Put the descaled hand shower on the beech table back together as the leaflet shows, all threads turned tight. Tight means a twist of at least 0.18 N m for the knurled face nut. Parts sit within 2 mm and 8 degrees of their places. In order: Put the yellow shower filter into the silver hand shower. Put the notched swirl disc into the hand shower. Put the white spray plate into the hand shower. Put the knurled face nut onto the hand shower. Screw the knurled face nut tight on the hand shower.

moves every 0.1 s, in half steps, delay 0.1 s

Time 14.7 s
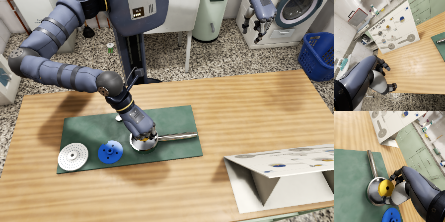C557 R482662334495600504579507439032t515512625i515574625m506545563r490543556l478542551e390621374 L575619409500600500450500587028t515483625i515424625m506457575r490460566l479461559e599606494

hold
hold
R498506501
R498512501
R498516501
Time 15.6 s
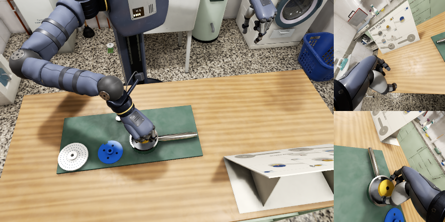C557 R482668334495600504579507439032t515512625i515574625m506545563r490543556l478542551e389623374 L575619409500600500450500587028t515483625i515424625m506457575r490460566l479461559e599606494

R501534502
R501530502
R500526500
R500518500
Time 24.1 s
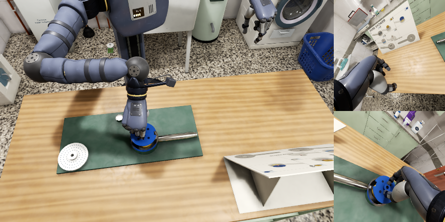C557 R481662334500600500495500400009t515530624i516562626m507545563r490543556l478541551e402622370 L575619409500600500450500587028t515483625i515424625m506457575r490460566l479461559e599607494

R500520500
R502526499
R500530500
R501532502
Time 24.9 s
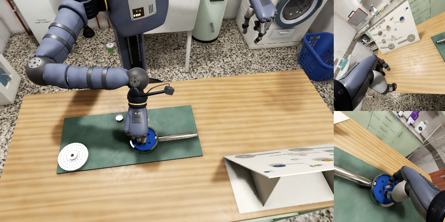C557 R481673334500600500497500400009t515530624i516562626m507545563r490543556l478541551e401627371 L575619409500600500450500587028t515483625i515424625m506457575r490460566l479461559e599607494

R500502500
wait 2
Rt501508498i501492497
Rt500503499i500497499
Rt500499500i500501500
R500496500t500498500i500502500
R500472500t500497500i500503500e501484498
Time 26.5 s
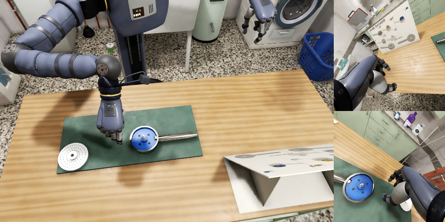C557 R460657329500600500501500400026t515518624i516576625m507544572r490541562l478540557e382619377 L575619409500600500450500587028t515483625i515424625m506457575r490460566l479461559e599607494

R394506479500494500500r500500502l500500502
R393506477500494500500r500500502l500500501
R393510475500494500500
R400518477500494500500r500499501
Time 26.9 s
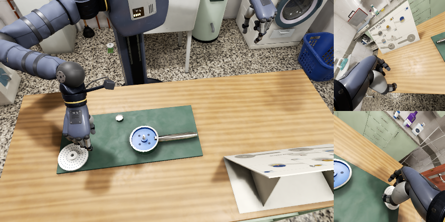C557 R437658324500600500507500400027t515518624i516576625m507544574r490541565l478539559e365617389 L575619410500600500450500587028t515483625i515424625m506457575r490460566l479461559e599606494

R411530480500494500500
R442540488500496500500
R474542495500498500500
R493528498
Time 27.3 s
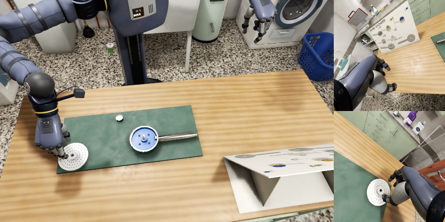C557 R418664320500600500511500401027t515518624i516576625m507544574r490540566l478539559e356616399 L575619410500600500450500587028t515483625i515424625m506457575r490460566l479461559e599606494

hold
hold
hold
hold
R500500500
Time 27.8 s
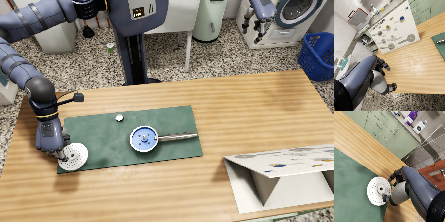C557 R418668320500600500511500401027t515518624i516576625m507544574r490540566l478539559e355616399 L575619409500600500450500587028t515483625i515424625m506457575r490460566l479461559e599606494

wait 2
R499522498498498501500t500498500i500502500
R499542496
R501544498
R502534499
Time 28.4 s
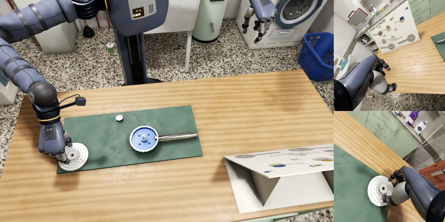C557 R417673319500600500512500401029t515517624i516577625m507544574r490540566l478539559e355617399 L575619410500600500450500587028t515483625i515424625m506457575r490460566l479461559e599606494

R500524500
R500516500
hold
hold
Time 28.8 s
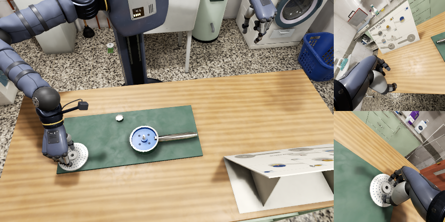C557 R418678319500600499512499401029t515516624i515577625m507544574r490540566l478539559e356618398 L575619410500600500450500587028t515483625i515424625m506457575r490460566l479461559e599606494

Ri499500500
hold
Rt500505500i499496500
Ri500495500
R500500500
Rt500504500i500495500
Rt500504500i500495500
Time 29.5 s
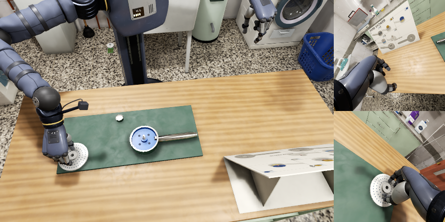C557 R418678319500600500512500401024t515520624i515573625m507544574r490540566l478539559e356618398 L575619410500600500450500587028t515483625i515424625m506457575r490460566l479461559e599606494

Rt500504500i500495500
Rt500504500i500495500
Rt500504500i500495500
Rt500499500i500494500
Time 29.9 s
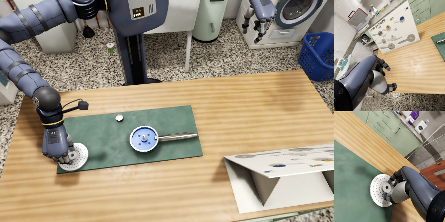C557 R418678319500600499512499401018t515523624i515568626m507544574r490540566l478539559e356618398 L575619410500600500450500587028t515483625i515424625m506457575r490460566l479461559e599606494

Ri501494500
Rt500502500i500498500
R500498500t500508499i501494498m500500499r500500499
R499482502t501512498i502490497m500500497r500500497l501500497
R501460502t501513497i502488496
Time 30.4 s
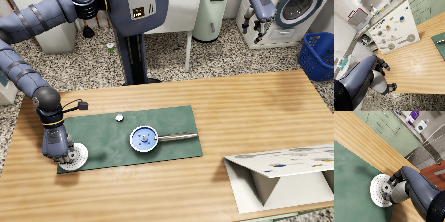C557 R418678319500600499512500401016t515524625i515565626m507544574r490540566l478539559e356618398 L575619409500600500450500587028t515483625i515424625m506457575r490460566l479461559e599606494

R504434501m500500497r500500497
R516418504i501488496m500500497r500500497l501501498
R547430511i501488497m500500497l501501498
R582456517m500500497r500500497l500500498e534500459
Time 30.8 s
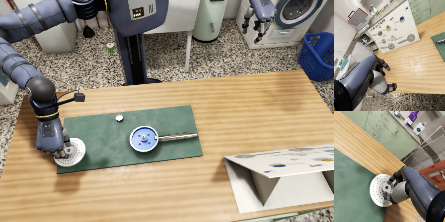C557 R419665319500600499512499401014t515525624i515564625m507544570r490540562l479539556e356616399 L575619409500600500450500587028t515483625i515424625m506457575r490460566l479461559e599606494

R600482522i502489497m500500497r500500497l500500498e545502449
R607498523
R607504525i502488496m500500497r500501498l500501498
R607502525
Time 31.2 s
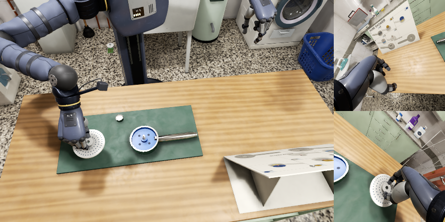C557 R439659324500600499512499401014t515525624i515564625m507544566r490540559l479540553e365617389 L575619409500600500450500587028t515483625i515424625m506457575r490460566l479461559e599607494

R605504525i501489497m500500497r500501498l500501498
R605504525
R603502524e585506456
R596502522i502488497m500501499r499502499e583502463
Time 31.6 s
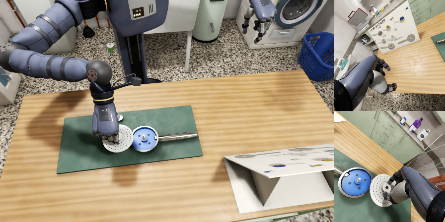C557 R462660330500600499512500401014t515525624i515564625m507544563r490541557l478541551e382621377 L575619409500600500450500587028t515483625i515424625m506457575r490460566l479461559e599606494

R576502517e569504473
R554502513e551504483
R527500507e525502493
R509498502e510500497
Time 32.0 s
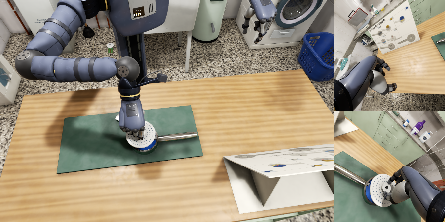C557 R480661334500600500512500401015t515525624i515564626m507545562r490542556l478541551e396621371 L576619409500600500450500587028t515483625i515424625m506457575r490460566l479461559e599606494

Re502500499
hold
hold
hold
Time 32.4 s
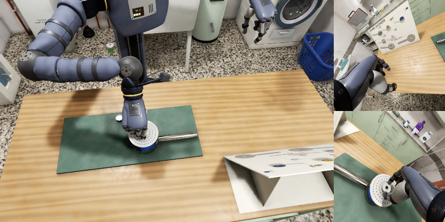C557 R481661334500600500512500401015t515525624i515564626m507545562r490542556l478541551e398621371 L575619409500600500450500587028t515483625i515424625m506457575r490460566l479461559e599606494

hold
R498506501
R498512501
R500514500
R500516500
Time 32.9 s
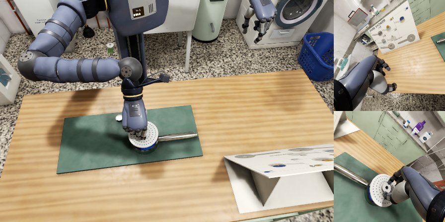C557 R481662334500600499512499401015t515525624i515564626m507545562r490542556l478541551e397622371 L575619409500600500450500587028t515483625i515424625m506457575r490460566l479461559e599606494

R500520500
R498522501
R498522501
R500520500
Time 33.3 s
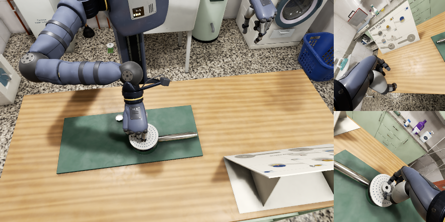C557 R481666334500600500512500401015t515525624i515564626m507545562r490542556l478541551e397624371 L575619409500600500450500587028t515483625i515424625m506457575r490460566l479461559e599606494

R500516500
R500512500
hold
hold
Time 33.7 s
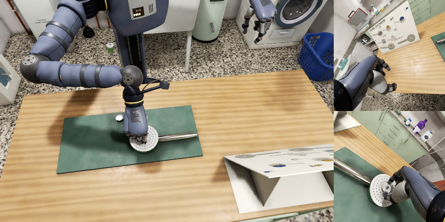C557 R481670334500600500512500401015t515525624i515564626m507545562r490542556l478541551e397626372 L575619409500600500450500587028t515483625i515424625m506457575r490460566l479461559e599606494

hold
R500502500t501509498i501491498
Rt500503499i500497499
Rt500499500i500501500
R500498500t500498500i500502500
R500476500t500497500i500503500
R500452500t500496500i500504500e501474496
R500444500t500490500i500513500m500499505r500500503l500500503
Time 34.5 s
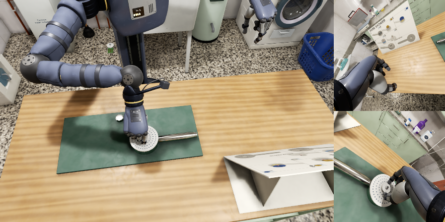C557 R481668334500600500512500401019t515522624i515567626m507545562r490542556l478541551e397625372 L575619409500600500450500587028t515483625i515424625m506457575r490460566l479461559e599606494

R500452500t500493500i500511500m500498507r500499504l500499503
R500470500t500496500m499499508r500498507l501498506
Rm499500506r500500504
Rm500500505r500500504l500500503
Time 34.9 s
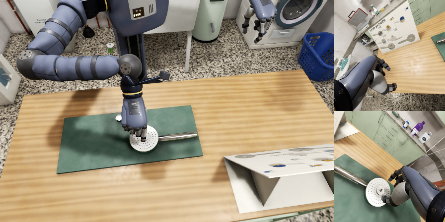C557 R481658334500600499512499401031t515515624i515578626m507543569r490541560l478540555e397620371 L576619410500600500450500587028t515483625i515424625m506457575r490460566l479461559e599606494

Rm500500503r500500502l500500502
hold
Rt500497501i501504501m500500505r500499501
Rt500489501i503512501m499502521r500499501
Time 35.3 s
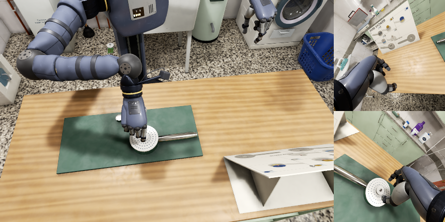C557 R481658334500600499512500401032t515514624i515579626m506543574r490541564l478539559e398620371 L575619409500600500450500587028t515483625i515424625m506457575r490460566l479461559e599607494

Rt500481500i505521500m499522542r500499501
Rt500478498i506520498m500555544r500500501l500500501
Rt500484498i506513498m501553528
Ri504505498m501536508
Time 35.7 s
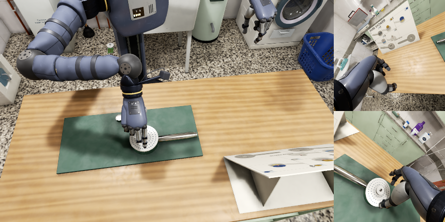C557 R481658334500600500512500401082t515493624i521601626m505579624r490540566l478539559e398620371 L575619409500600500450500587028t515483625i515424625m506457575r490460566l479461559e599607494

Rm501517500
hold
R497500503500498500500t500503501i500498500m500496499
R486500515500486500500t500512502i500491500m500489500
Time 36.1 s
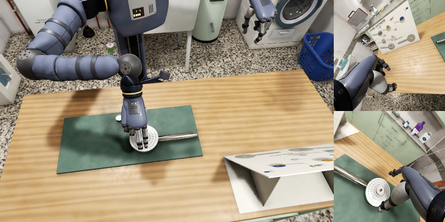C557 R481658334500600500512500401096t515488623i523601626m506605626r490540566l478539560e398620371 L575619409500600500450500587028t515483625i515424625m506457575r490460566l479461559e599607494

R472500527500472500500t500515501m500489500
R459500539500458500500t500512500m500488500
R450500550502450499500t500508499i500493499m500488500
R445502554502446499500t500511500i500491500m500488500
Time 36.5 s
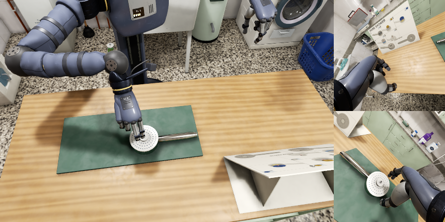C557 R474658340500600499536500407072t515504625i523592626m506590625r490540566l478539560e387620374 L576619409500600500450500587028t515483625i515424625m506457575r490460566l479461559e599607494

R444502556500444500500t500513500i500490500m500489500
R446506556502442499500i500490500m500495500
R447510553502442499500t500503500i500496500m500496500
R452518548502446499500t500498500m500499500
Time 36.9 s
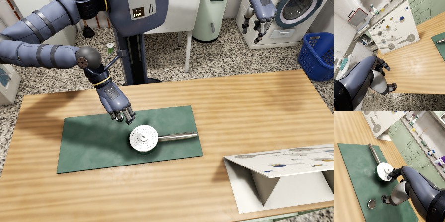C557 R462659352500600500572500430047t515516624i523579626m506578626r490540566l478539560e368619386 L575619410500600500450500587028t515483625i515424625m506457575r490460566l479461559e599607494

R457528540502454499500t500503499i500498499m500496499l501500499
R474536524502468499500t500502500i500497500m500499500l501500500
R489536512502480499500t500503500i500498500m500498500
R497522503t500500501m500501500
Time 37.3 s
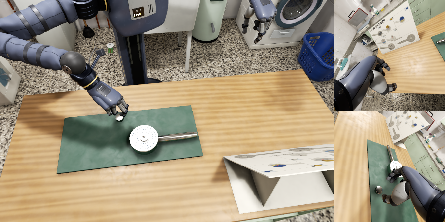C557 R454666360500600500589500455043t515518624i523577625m506575625r490540566l479539559e357617397 L575619410500600500450500587028t515483625i515424625m506457575r490460566l479461559e599607494

R498508501500498500500
Rt500499500
hold
R500500500
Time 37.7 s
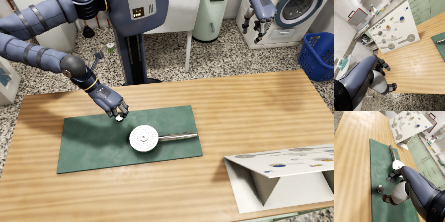C557 R454668360500600500590500457044t515517625i523576626m506576625r490540566l479539559e357617397 L575619410500600500450500587028t515483625i515424625m506457575r490460566l479461559e599607494

hold
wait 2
R502526499
R502550499
R502552499
